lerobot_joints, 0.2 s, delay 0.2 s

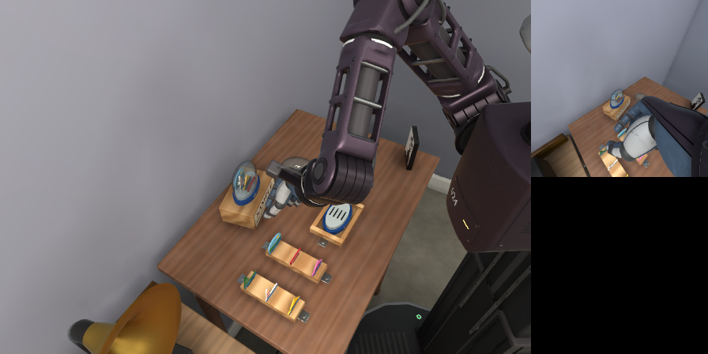R joints 143 -2 -126 106 -70 79 15, 464 7 369, 59 13 -80, -9 -97 -23, 8, tips 13 23 104, 13 52 105, 5 36 62, -9 34 56, -18 33 50. Torso joints 876. Base. Camera 429 400 901, 6 -66 -75, -100 1 -9
{"j1.pos": 143.0, "j2.pos": -1.8, "j3.pos": -125.7, "j4.pos": 105.9, "j5.pos": -69.7, "j6.pos": 79.0, "j7.pos": 15.5, "grip.pos": 10, "thumb_x.pos": 12.9, "thumb_y.pos": 23.2, "thumb_z.pos": 104.3, "index_x.pos": 13.3, "index_y.pos": 51.6, "index_z.pos": 104.6, "middle_x.pos": 5.0, "middle_y.pos": 36.1, "middle_z.pos": 62.0, "ring_x.pos": -8.6, "ring_y.pos": 34.0, "ring_z.pos": 55.6, "little_x.pos": -18.0, "little_y.pos": 32.5, "little_z.pos": 50.0, "t1.pos": 876.0, "forward.pos": 0.0, "left.pos": 0.0, "turn_left.pos": 0.0}

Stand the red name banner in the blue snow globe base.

{"j1.pos": 136.2, "j2.pos": -8.5, "j3.pos": -137.4, "j4.pos": 92.4, "j5.pos": -46.4, "j6.pos": 81.4, "j7.pos": 15.5, "grip.pos": 0, "thumb_x.pos": 13.3, "thumb_y.pos": 31.4, "thumb_z.pos": 102.3, "index_x.pos": 13.7, "index_y.pos": 45.6, "index_z.pos": 102.6, "middle_x.pos": 4.9, "middle_y.pos": 36.1, "middle_z.pos": 61.1, "ring_x.pos": -8.6, "ring_y.pos": 34.1, "ring_z.pos": 54.5, "little_x.pos": -17.9, "little_y.pos": 33.0, "little_z.pos": 49.0, "t1.pos": 875.9, "forward.pos": -0.1, "left.pos": -0.1, "turn_left.pos": 0.0}
